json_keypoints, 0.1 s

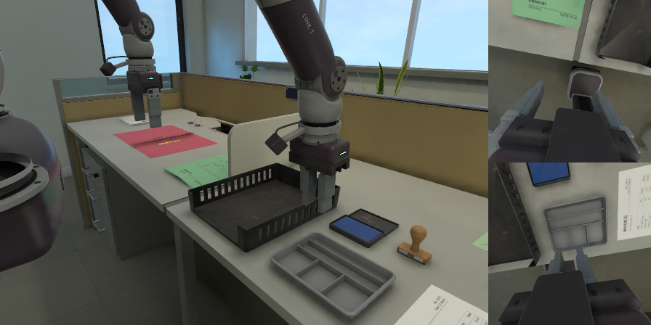R 527 -211 913, 8 0 -100, 0 -100 0, 27. L 407 261 1002, 0 0 -100, 0 -100 0, 94. Camera 101 -525 1178, 59 73 -35, 78 -63 0
{"right": {"points": [517.3, -211.2, 1032.2, 526.6, -188.1, 912.5, 526.5, -234.8, 912.6]}, "left": {"points": [407.1, 261.7, 1122.4, 407.0, 204.2, 1002.7, 407.0, 318.2, 1002.2]}}

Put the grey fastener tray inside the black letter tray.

{"right": {"points": [517.1, -211.1, 1011.3, 526.4, -188.0, 891.6, 526.2, -234.7, 891.7]}, "left": {"points": [407.2, 262.1, 1101.7, 407.0, 204.6, 981.9, 407.1, 318.6, 981.4]}}
